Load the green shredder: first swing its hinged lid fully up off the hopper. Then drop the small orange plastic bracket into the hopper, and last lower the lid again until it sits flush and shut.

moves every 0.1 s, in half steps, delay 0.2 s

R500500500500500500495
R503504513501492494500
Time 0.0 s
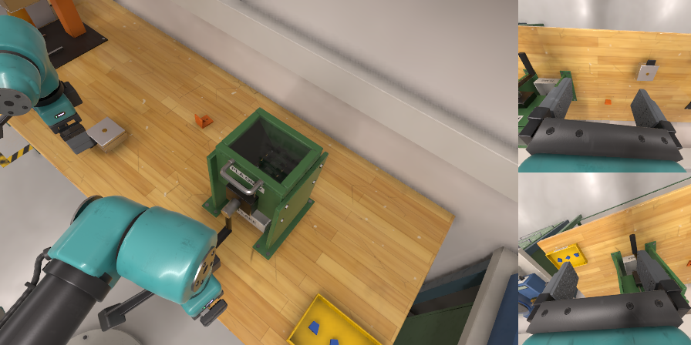C559 R479634274501600501433500574094 L407636353500600499432500574094

R509510534499482486491
R511516545498474478500
R511518542497470477495
R510516538498470476500
R510516538500470477495
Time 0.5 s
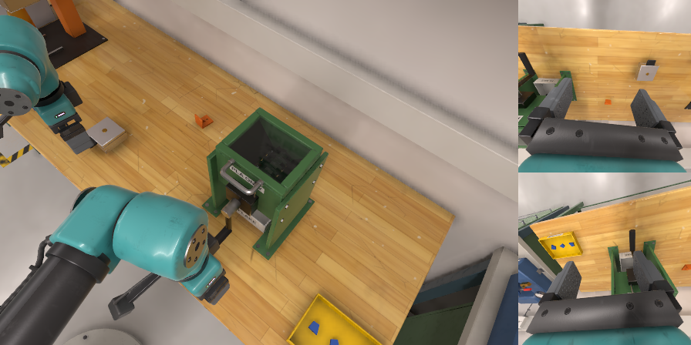C559 R481637282514599500421511561078 L407635353500600500432500574094

R510512535500470477500
R509512534498470476495
R506510533498470476500
R506508533498472476495
R506508533498470476500
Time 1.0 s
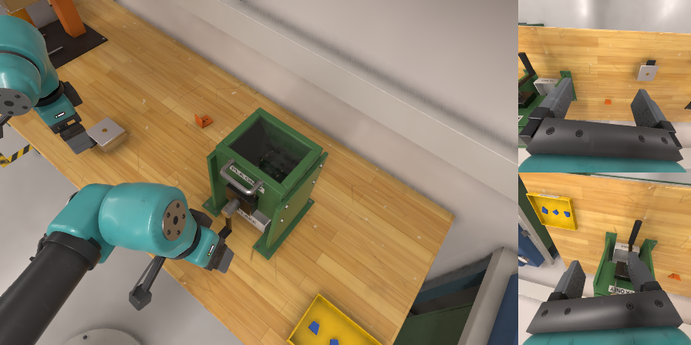C559 R484641292535593506412531537068 L407635353500600500432500574094

R505508532500470477495
R505504532498470478500
R505502532497470477495
R505502532500470477500
R505502535500470477494
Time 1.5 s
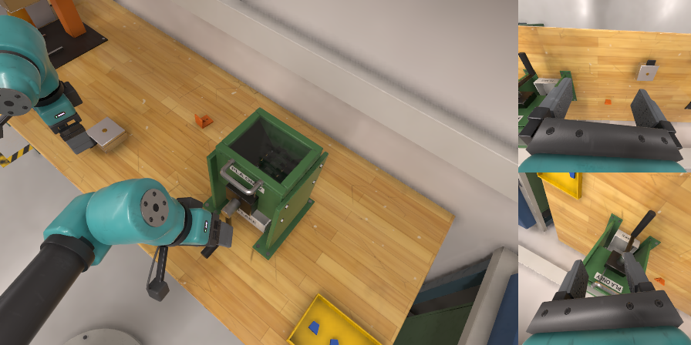C559 R485642301552584516415551511053 L407635353500600499432500574094

R505500535500472477500
R505500535498470476495
R506498533498470476500
R505498535500470477495
R508496535500470477500
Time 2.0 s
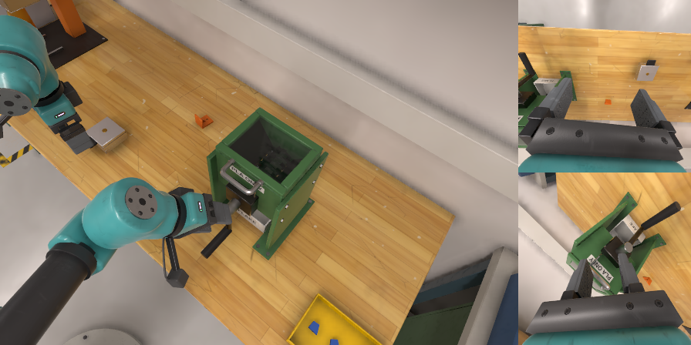C559 R487642310563572531428568487042 L407635353500600500432500574094

R508496535498470476500
R509498537498470476500
R510498538500470477500
R516502539498470478500
R517506537498472478500
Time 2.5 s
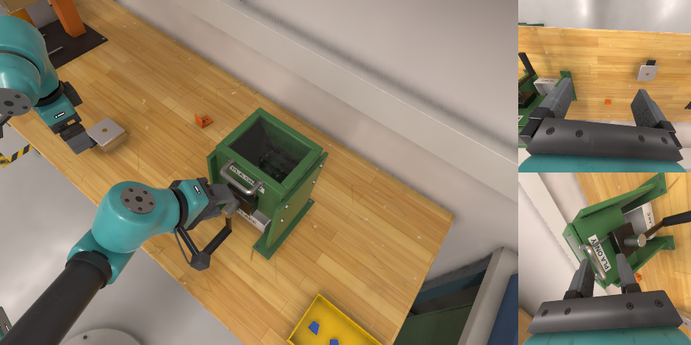C559 R489641320566558548451582469037 L407635353500600500432500574094

R523514535499478483500
R529520533501486492500
R531522529502494496500
R527520524
R518512516
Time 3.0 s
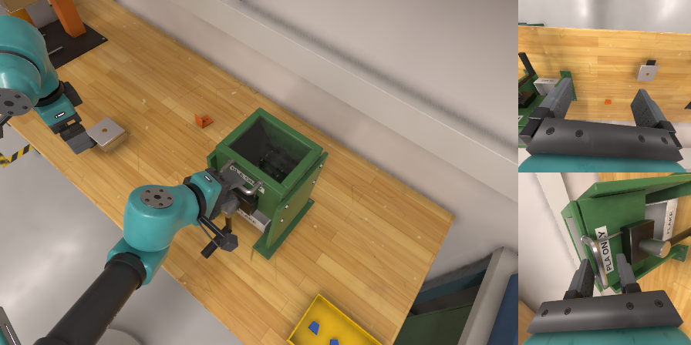C559 R496646330564550558468586461037 L407635353500600500432500574094

hold
R500500500
hold
R500500500500500500486
R499494498
R493488495
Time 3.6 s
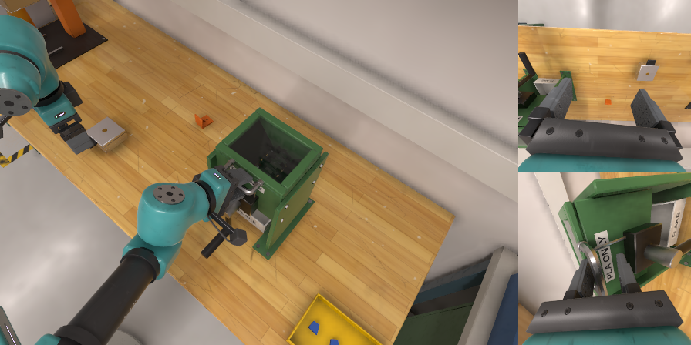C559 R498647332564550558468586461037 L407635353500600500432500574094

R492486493
hold
hold
R500500500500500500476
hold
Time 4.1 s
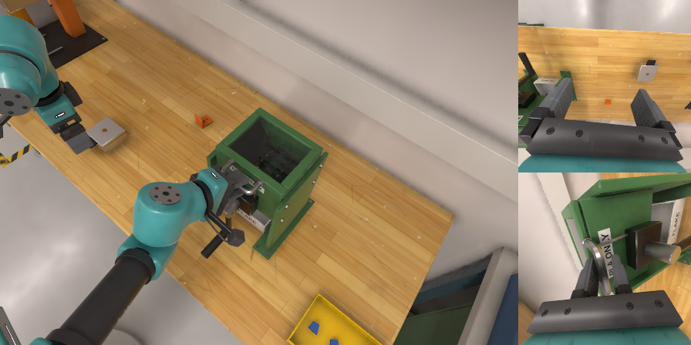C559 R497645331564550558468586461023 L407635353500600499432500574094

hold
hold
hold
R500486500502500499500 L511516517502500499500
R501460502506500495500 L527538543505500496500
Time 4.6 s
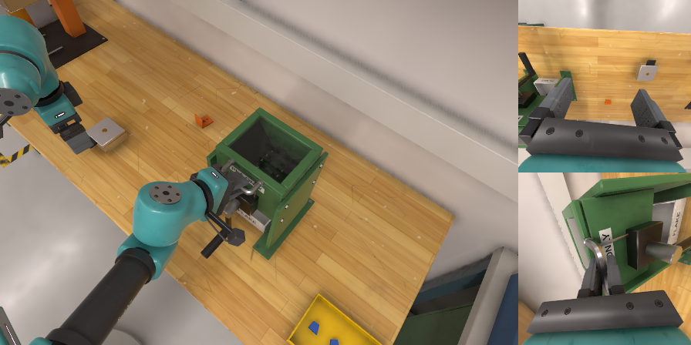C559 R497644331564550558469587461012 L407635353500600499432500574094

R505432506512500490500 L537558562505500493500
R510416512517500486500 L542564571508500491500
R515412519519500485500 L546568576510500490500
R520412525519500485500 L545566574511500488500
R525414531519500485500 L546566576511500488500
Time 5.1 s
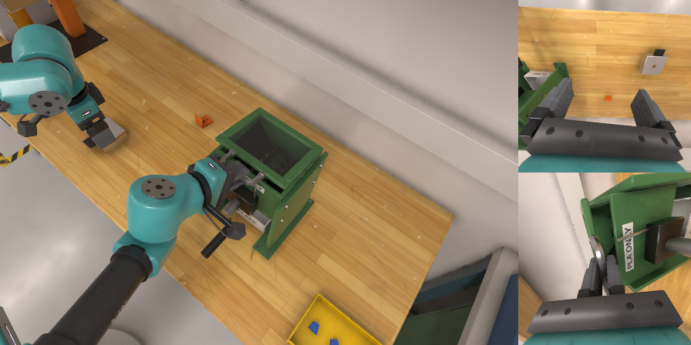C559 R498630332567540562475592469012 L415648367505600504432500574094

R527418537520500486500 L546562576513500487500
R534422545520500486500 L547566580513500484500
R536428548519500485500 L546564579513500484497
R541436551519502485500 L546564579514500486500
R544440557520500486500 L548564579516500485497
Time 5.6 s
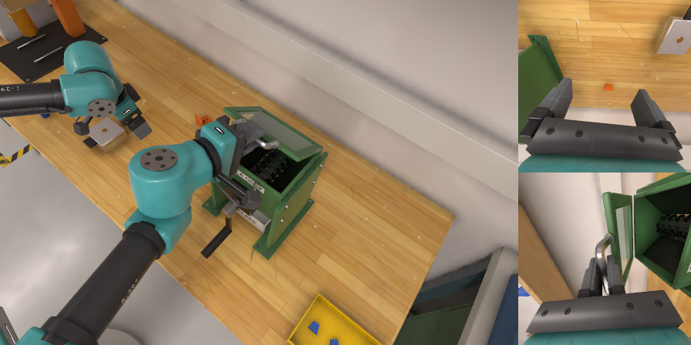C559 R505608341571520567487598484012 L428666387517598515432500574094

R545448559520500486500 L546562579515500483500
R547456562520500486500 L547564578515500483497
R545466559518502488500 L547564578515500483500
R541474554515502490500 L549566576516500482497
R532484543512502493500 L546566570516500485500
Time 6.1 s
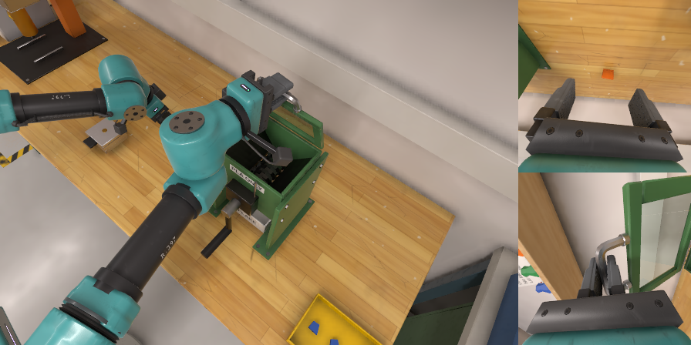C559 R517594356572500569500600500012 L440683408530592527432500574086

R525490534511500494500 L546566563514500486497
R516494523507500497500 L540558550511500488500
L532550536508500491500
L520534522505500493500
L508514509
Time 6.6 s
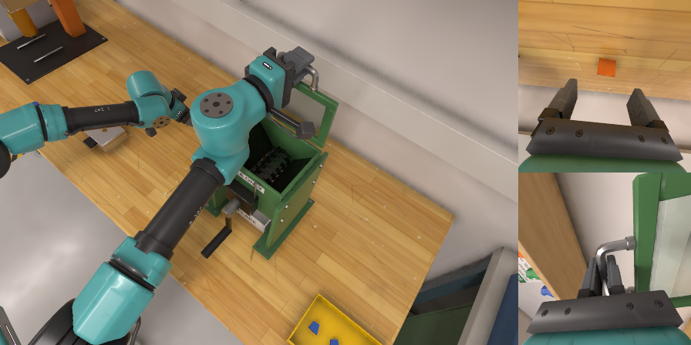C559 R524590365572490569507599508012 L452700425540584537432500574080

L503500503
hold
R498500501501502502520
L508516507
R500502500 L519540518500500500493
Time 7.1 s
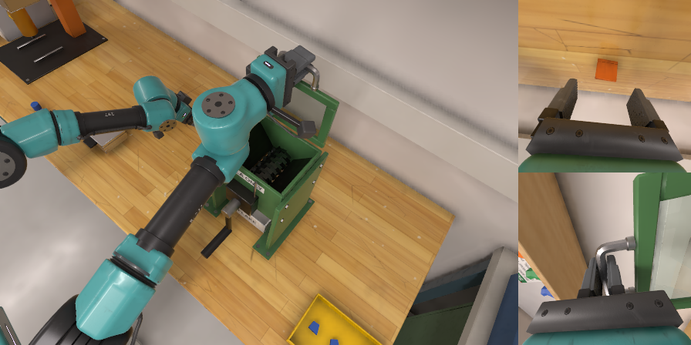C559 R524590365572490569507599508017 L453703427542582539432500574080

R503502500500500500500 L524554524
R502500499 L522548524502498499492
R492502491 L518540519
R480502478 L514530514
R473508470502504499500 L510520510500500500460
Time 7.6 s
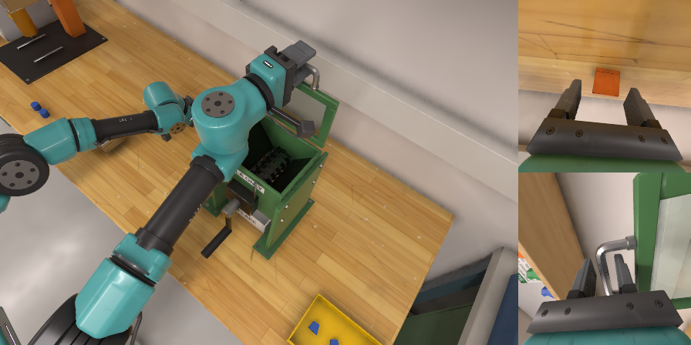C559 R524590365572490568507599508032 L458714432542582539432500573066

R477524475508514494500 L504510505500500500460
R487532484511520491500 L500502500500500500460
R498534501508516491500 L500498500500500500460
R511528517505510493500 L500500500500500500460
R523512528503506497500
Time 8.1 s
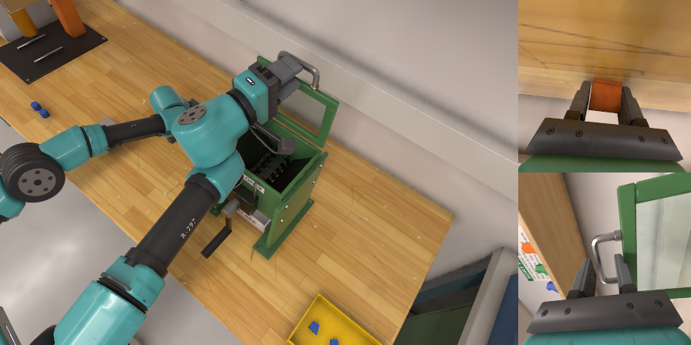C559 R519595359578482560512598513032 L460717434542582539432500573040

R525502531 L500500500
R521500526
R514500517
hold
R507500492498500501500
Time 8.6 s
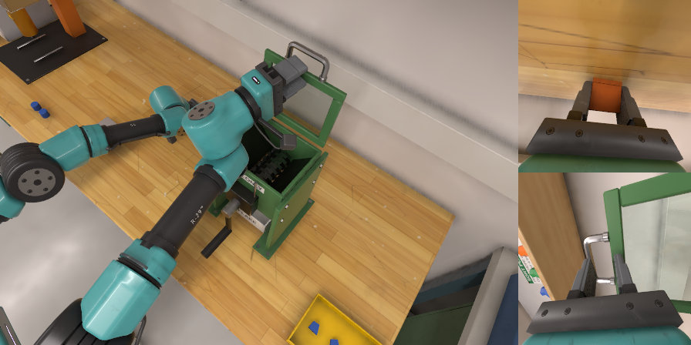C559 R524598366580480556515598514031 L460717434542582539432500573039

R515502465495500504500
R529504441493502508500
R548502428492502509500
R559506429490502510500
R563506426490502510500 L500500500
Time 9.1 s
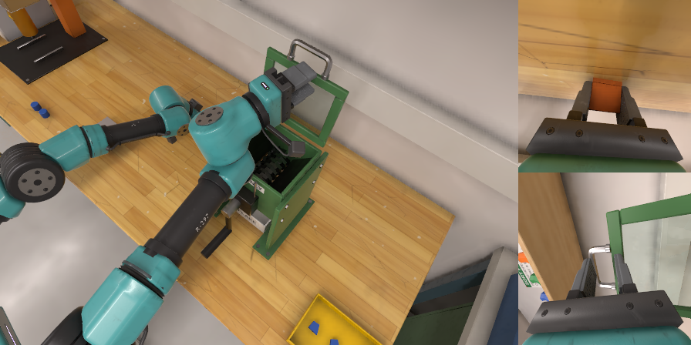C559 R529598357581485556511599510032 L460717434542582539432500573039

R558504425490502510500
R556502419490502510500
R550500416492502509500
R544502418493502508500
R540502422495500507500
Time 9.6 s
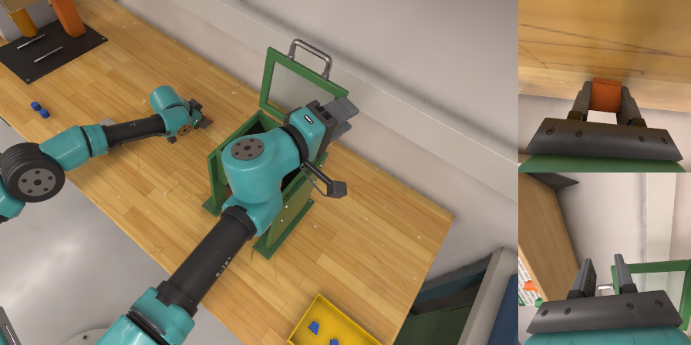C559 R545599336583497556502600501032 L460717434542582539432500573039

R538502429495500507500
R527500450
R512500477
hold
hold
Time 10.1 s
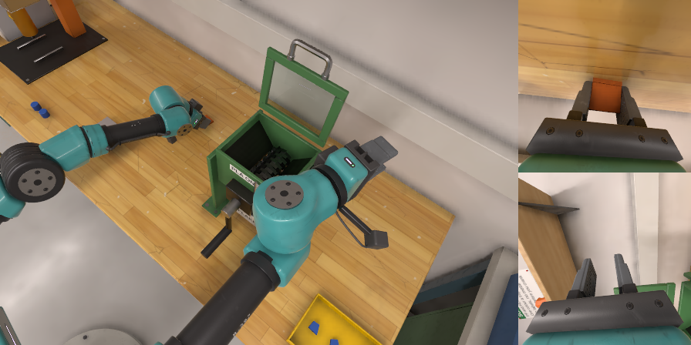C559 R554599319583504555497600498032 L460717434542582539432500573039

hold
L507464489
L511428478
R499498498 L512404467500502497500
L511402463
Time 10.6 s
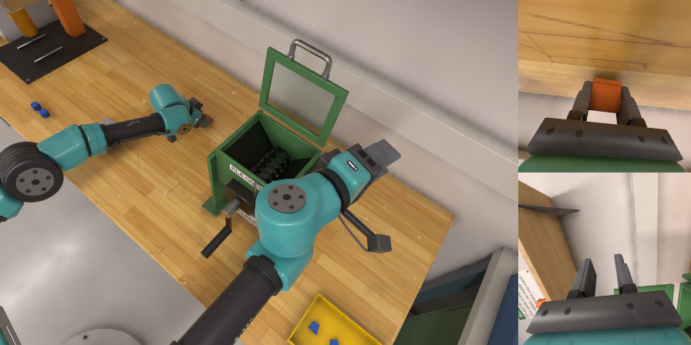C559 R554600319583504555497600498032 L461709431542582539432500573039

L513394456500502497500
L514402453499502498500
L515398452499502496500
L518402449
L519404447499502496500
